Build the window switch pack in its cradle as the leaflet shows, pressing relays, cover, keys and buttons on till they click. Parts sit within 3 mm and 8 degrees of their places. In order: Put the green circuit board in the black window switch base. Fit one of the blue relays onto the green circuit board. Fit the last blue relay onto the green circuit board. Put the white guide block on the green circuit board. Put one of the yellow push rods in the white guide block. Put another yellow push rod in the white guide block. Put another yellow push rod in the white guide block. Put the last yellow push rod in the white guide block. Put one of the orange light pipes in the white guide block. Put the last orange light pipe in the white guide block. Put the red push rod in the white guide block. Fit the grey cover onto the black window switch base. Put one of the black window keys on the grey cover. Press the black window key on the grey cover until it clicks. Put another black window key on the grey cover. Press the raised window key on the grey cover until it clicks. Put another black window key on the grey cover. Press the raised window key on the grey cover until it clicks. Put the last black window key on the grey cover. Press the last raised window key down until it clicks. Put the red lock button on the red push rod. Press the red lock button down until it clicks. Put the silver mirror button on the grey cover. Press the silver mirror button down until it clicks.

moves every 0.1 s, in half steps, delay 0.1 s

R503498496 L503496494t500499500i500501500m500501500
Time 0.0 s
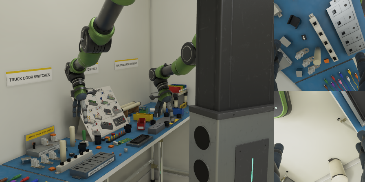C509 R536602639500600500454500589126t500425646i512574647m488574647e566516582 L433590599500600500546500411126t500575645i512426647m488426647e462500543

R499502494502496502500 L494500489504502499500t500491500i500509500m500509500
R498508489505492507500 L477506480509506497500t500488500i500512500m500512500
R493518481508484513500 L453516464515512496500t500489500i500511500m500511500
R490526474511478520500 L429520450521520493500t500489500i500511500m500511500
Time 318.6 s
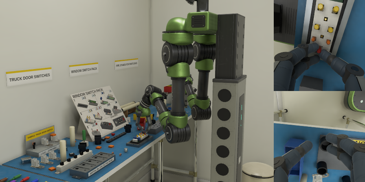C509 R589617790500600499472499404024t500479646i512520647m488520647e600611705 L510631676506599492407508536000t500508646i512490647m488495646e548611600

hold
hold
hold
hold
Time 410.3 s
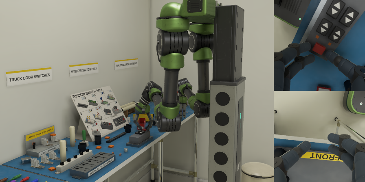C509 R581628760500600500473500404030t500476645i512523647m488523647e595596663 L510626676507600497400507506023t500520644i512477647m488484646e537596596

R500498498 L501498496
L505482495t500507502
L511468494m500499500
L526468490t500498500m500499500
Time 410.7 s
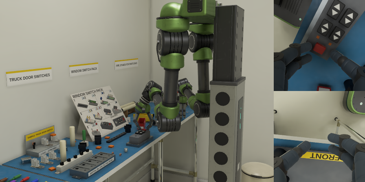C509 R581628760500600500473500404030t500476645i512523647m488523647e595596663 L510625676507600497400507505032t500528646i512478647m488480646e537596596

L539482486t500494499
L535494488
Lt500496499
hold
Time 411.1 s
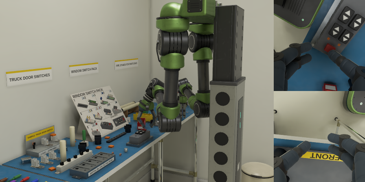C509 R581628760500600500473500404030t500476645i512523647m488523647e595596663 L516622674506600497400507506028t500524646i512478647m488479646e538596595

Lt500499500
hold
L500500498
L500506498
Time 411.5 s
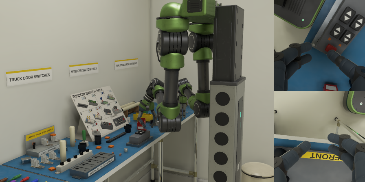C509 R581628760500600500473500404030t500476645i512523647m488523647e595596663 L516622674507600497400507506027t500523645i512478647m488479646e538596595

L500514498
L500520498
L500520498
L500520498
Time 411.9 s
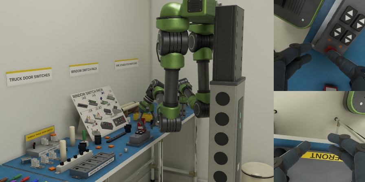C509 R581628760500600500473500404030t500476645i512523647m488523647e595596663 L516624674506600497400506506026t500522645i512478647m488479646e538596594

L502526498
hold
Lt500503502
hold
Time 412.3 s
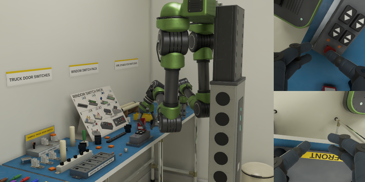C509 R581628760500600500473500404030t500476645i512523647m488523647e595596662 L515625675505600498400505505024t500520644i512478647m488479646e538596594

Lt500504503
hold
Lt500505504
Lt500506504
L505518497t500506504
L501498494498500498500t500507504
L494476489498500500500t500503502i500501500
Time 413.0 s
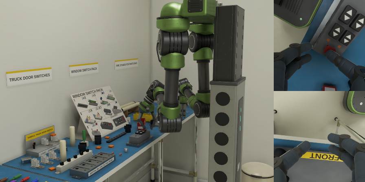C509 R581628760500600500473500404030t500476645i512523647m488523647e595596663 L515624675504600498400504505024t500520644i512478647m488479646e538596594

L483468471500504500500t500503501
L472468451500508498500t500500499
L460478426500512498500t500499499
L450486409500516498500t500498499
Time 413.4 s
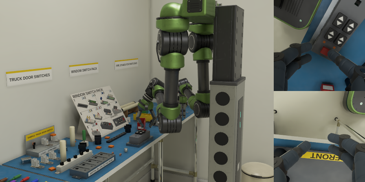C509 R581628761500600500472500404030t500476645i512523647m488523647e595596663 L513620671504600497400504507027t500524647i512479647m488479646e538597592

L446496400500518500500
L444506397498518500500
L444518397498518500500
L444528399498518500500
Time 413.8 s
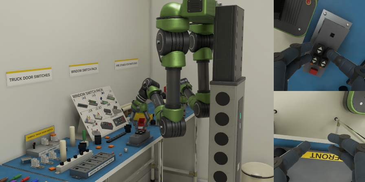C509 R581628760500600500473500404030t500476645i512523647m488523647e595596663 L504619656505600497401505516026t500522646i512479647m488479646e540597577

L446536402500516500500
L447540404500516500500
L452544409500514502500
L457544418500514502500
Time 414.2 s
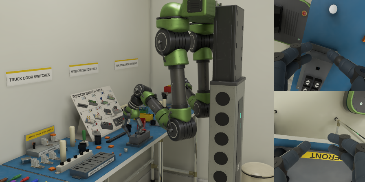C509 R581628760500600500473500404030t500476645i512523647m488523647e595596663 L493625636506600496404507528026t500522646i512479647m488479646e549596564

L466536437500510502500
L475524455500508500500
L486514475
hold
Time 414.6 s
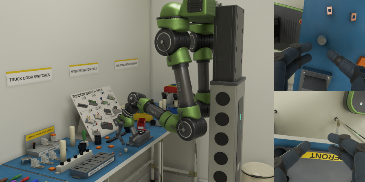C509 R581628760500600500473500404030t500476645i512523647m488523647e595596663 L487631625505600496406507534026t500522646i512479647m488479646e558593560

hold
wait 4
L502500500
hold
hold
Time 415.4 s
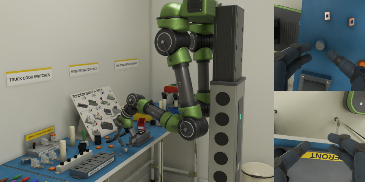C509 R581628760500600500473500404030t500476645i512523647m488523647e595596663 L485632623505600495407507535026t500522646i512479647m488479646e559593561

hold
L500510498
L498520498
L499528496
L500526498
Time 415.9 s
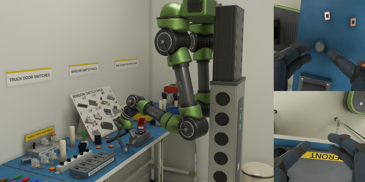C509 R581628760500600500473500404030t500476645i512523647m488523647e595596663 L485635623505600495407507535026t500522646i512479647m488479646e559593560

L502518498
hold
hold
hold
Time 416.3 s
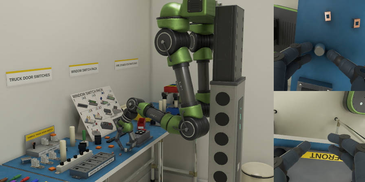C509 R581628760500600500473500404030t500476645i512523647m488523647e595596663 L485638623505600495407507535026t500522646i512479647m488479646e560593560

Lt500495500i500504500m500504500
Li500505500
Lt500495500i500505500m500505500
Lt500495500i500505500m500505500
Lt500495500i500505500m500505500
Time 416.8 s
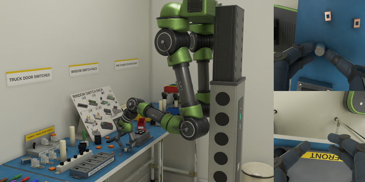C509 R581628760500600500473500404030t500476645i512523647m488523647e595596663 L485638623505600495407507535016t500517646i512484647m488483646e560593560

Lt500499500i500501500m500505500
Lm500505500
Lm500505500
Lm500505500
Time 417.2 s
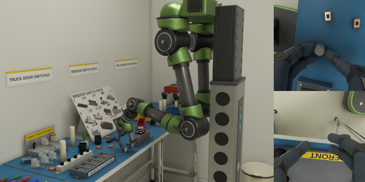C509 R581628760500600500473500404030t500476645i512523647m488523647e595596663 L485638623505600495407507535013t500516646i512484647m488488647e560593560

Lm500505500
Lt500498499i500502499m500502500
Lt500495498i500504498m500501499
L500496500
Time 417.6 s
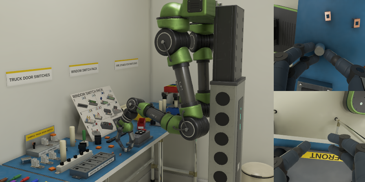C509 R581628760500600500473500404030t500476645i512523647m488523647e595596663 L485638623505600495407507535010t500516646i512484647m488493647e560593560

L501484504i500505499
L504468511500502502500
L510454522500506502500m500501500
L518446536500510500500
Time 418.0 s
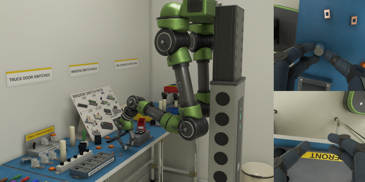C509 R581628760500600500473500404030t500476645i512523647m488523647e595596663 L486634624505600495407506536008t500514645i512484647m488494646e559593560

L527438555500514500500i500506498
L532436572500518500500
L540446586500522500500t500496499
L543460592500524498500
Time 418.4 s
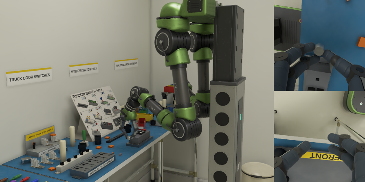C509 R581628760500600500473500404030t500476645i512523647m488523647e595596663 L490623634504600494411506544008t500514645i512484647m488495646e552595562

L542484588500524498500
L536502577500522498500t500495498i500507497m500501499
L526518553500516500500
L515524531
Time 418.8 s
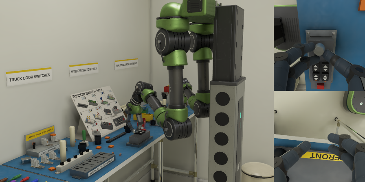C509 R581628760500600500473500404030t500476645i512523647m488523647e595596663 L497621650503600494418506557007t500514645i512484647m488495645e544597570

L508518512i500508498m500501500
hold
hold
hold
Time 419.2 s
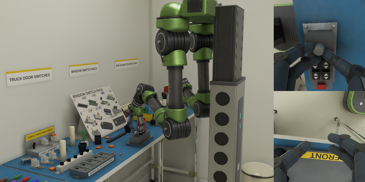C509 R581628760500600500473500404030t500476645i512523647m488523647e595596663 L499624652503600493419506558006t500514645i512484647m488496645e543597571

hold
L500502500497500495500
L498506502493500493500
L498506502493498493500
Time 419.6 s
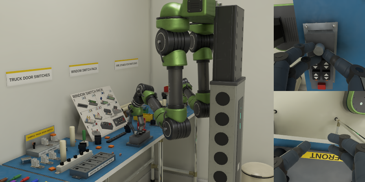C509 R581628760500600500473500404030t500476645i512523647m488523647e595596663 L499624652504600493419507558006t500514645i512484647m488496645e543597572

hold
L502502498
L502504498
L502506498
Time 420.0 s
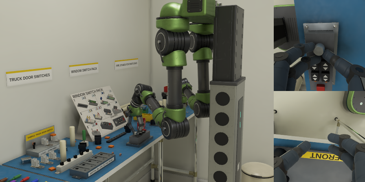C509 R581628760500600500473500404030t500476645i512523647m488523647e595596663 L498625653507599490419511557006t500514645i512484647m488496645e542597574

L500508498
hold
hold
hold
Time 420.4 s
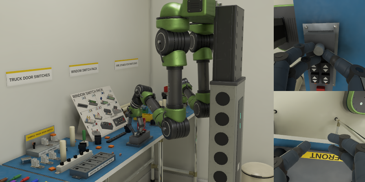C509 R581628760500600500473500404030t500476645i512523647m488523647e595596663 L498626653507599490419511557006t500513645i512484647m488496645e542597574

Lt500497499i500507497
Lt500499500i500502499
Lt500501500i500499500m500499500
Lt500502500i500498500m500497500
Lt500504500i500497500m500496500
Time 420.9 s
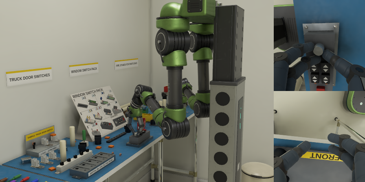C509 R581628760500600500473500404030t500476645i512523647m488523647e595596663 L498626653507599490419511557007t500514645i512483647m488496645e542597574

Lt500505500i500496500m500495500
Lt500509500i500495499m500487501
Lt500510501i500498499m500488501
Lt500510501i500500499m500490501
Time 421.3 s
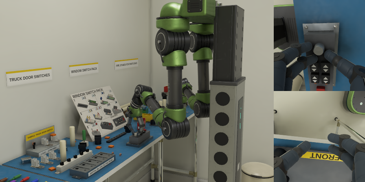C509 R581628760500600500473500404030t500476645i512523647m488523647e595596663 L498626653507599490419511557019t500519644i512478647m488487645e542597574

Lt500508502
L500498498t500507502i500501500m500497501
L503480496
L505462493
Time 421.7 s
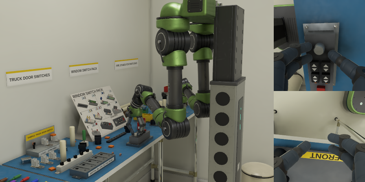C509 R581628760500600500473500404030t500476645i512523647m488523647e595596663 L498626652507599490419511557029t500525645i512479646m488480646e542597574

L515462480t500499500
L525478470t500494499
L523494471
hold
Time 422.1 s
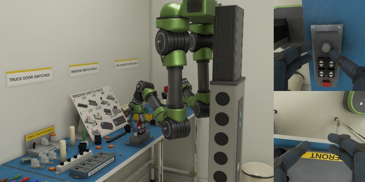C509 R581628760500600500473500404030t500476645i512523647m488523647e595596663 L501621649507599490419511557029t500525646i512479646m488480647e543597572

Lt500498500
hold
hold
L502506498
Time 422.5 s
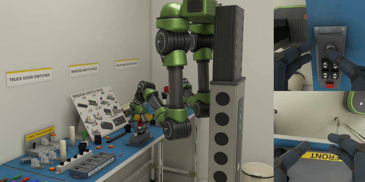C509 R581628760500600500473500404030t500476645i512523647m488523647e595596663 L502621648507599490419511557026t500522645i512479646m488480647e543597570

L502512498
L502518498
L500518498
L502522498
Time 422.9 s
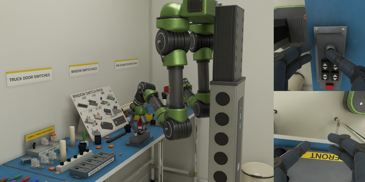C509 R581628760500600500473500404030t500476645i512523647m488523647e595596663 L502622648506599491419511558024t500521645i512479646m488480647e544597570

L503524496
L505524497t500503502
hold
Lt500505503
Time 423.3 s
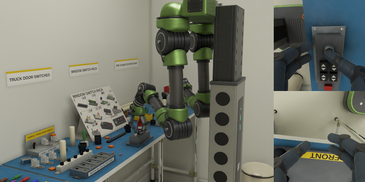C509 R581628760500600500473500404030t500476645i512523647m488523647e595596663 L501623649505600492419509557022t500518643i512479646m488480647e544597569

Lt500506503
Lt500507504
Lt500508504
Lt500509504
L505516495t500509504
L503492496498500498500t500510505
L500462500500500500500
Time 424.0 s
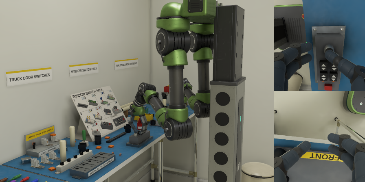C509 R581628760500600500473500404030t500476645i512523647m488523647e595596663 L502623649505600492419508557022t500519644i512479646m488480647e544597569

L498436502t500509503
L498416502t500500499
L500404500t500495498
L502396498t500494497
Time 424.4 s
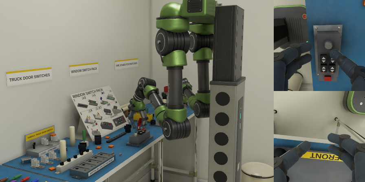C509 R581628760500600500473500404030t500476645i512523647m488523647e595596663 L501614649505600492419508557032t500528648i512479646m488480647e542597573

L502408498
L502432498t500498499
L502462498
hold
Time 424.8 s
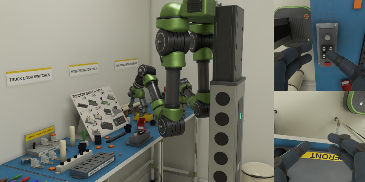C509 R581628760500600500473500404030t500476645i512523647m488523647e595596663 L502597649505600492419508557026t500522645i512479646m488480647e538597583

L500496498
hold
hold
hold
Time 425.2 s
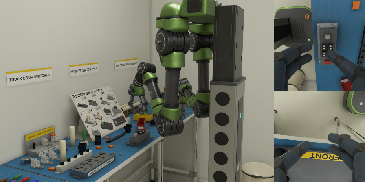C509 R581628760500600500473500404030t500476645i512523647m488523647e595596663 L502595649505600492419509557026t500522645i512479646m488480647e537597585

hold
hold
hold
hold
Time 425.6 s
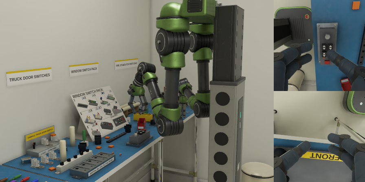C509 R581628760500600500473500404030t500476645i512523647m488523647e595596663 L501595649505600492419509557026t500522645i512479646m488480647e537597585

hold
hold
hold
hold
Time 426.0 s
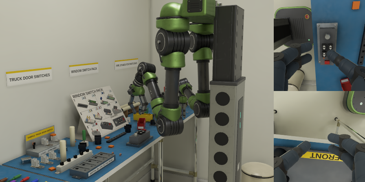C509 R581628760500600500473500404030t500476645i512523647m488523647e595596663 L501595649505600492419509557026t500522645i512479646m488480647e537597585

done
